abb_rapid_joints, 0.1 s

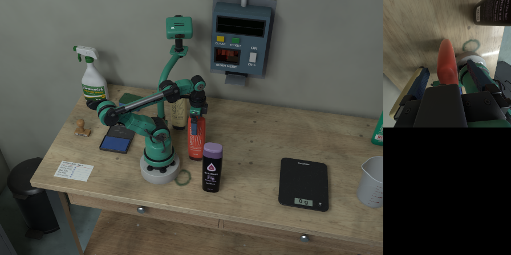R joints -34 -50 82 0 90 36, 120 81 184, 0 0 -100, -3 -100 0, 76. Camera 310 -984 1215, -14 70 -70, 98 20 0
MoveAbsJ [-33.7,-49.6,81.6,0.1,90.2,35.6], vmax, fine, tool0;
g_MoveTo 75.7;

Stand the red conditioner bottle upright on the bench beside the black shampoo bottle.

MoveAbsJ [-33.7,-50.2,84.3,0.1,90.1,35.7], vmax, fine, tool0;
